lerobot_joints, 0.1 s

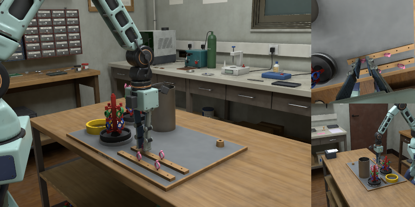R joints -16 30 0 119 0 31 -10, 434 115 51, 0 0 -100, 42 -91 0, 22. Torso joints 403. Base. Camera 215 -782 429, 27 93 -26, 96 -29 -3
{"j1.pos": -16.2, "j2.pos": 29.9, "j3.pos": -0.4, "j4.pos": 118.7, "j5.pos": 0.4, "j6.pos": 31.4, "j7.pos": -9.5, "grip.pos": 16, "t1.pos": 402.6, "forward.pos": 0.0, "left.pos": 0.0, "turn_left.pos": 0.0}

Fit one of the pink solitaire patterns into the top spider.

{"j1.pos": -16.2, "j2.pos": 29.5, "j3.pos": -0.4, "j4.pos": 118.7, "j5.pos": 0.4, "j6.pos": 31.8, "j7.pos": -9.5, "grip.pos": 15, "t1.pos": 402.7, "forward.pos": -0.1, "left.pos": 0.0, "turn_left.pos": 0.0}
